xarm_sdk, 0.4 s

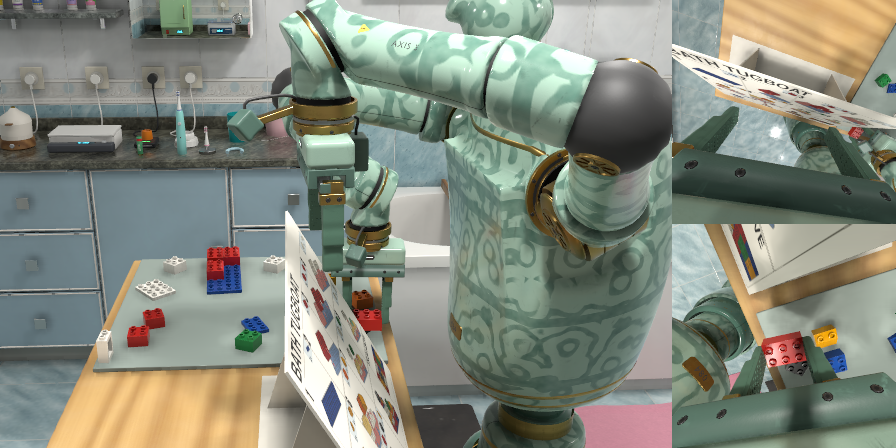R 300 4 65, 0 1 -100, 99 -16 0, 46. L 405 295 314, -1 0 -100, 0 -100 0, 110. Base. Camera 507 1061 619, -14 -93 -35, -99 15 0
right.set_servo_cartesian([300.4, 4.1, 65.1, -180.0, -0.6, 80.8])
right.set_gripper_position(359)
left.set_servo_cartesian([405.2, 295.3, 313.5, -179.7, 0.4, 0.0])
left.set_gripper_position(850)
base.move(0.0, 0.0, 0.0)

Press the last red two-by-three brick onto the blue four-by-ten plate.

right.set_servo_cartesian([342.6, -55.8, 99.8, -179.8, -0.5, 64.9])
right.set_gripper_position(274)
left.set_servo_cartesian([405.3, 295.1, 313.8, -179.7, 0.4, 0.0])
base.move(0.0, 0.1, 0.0)
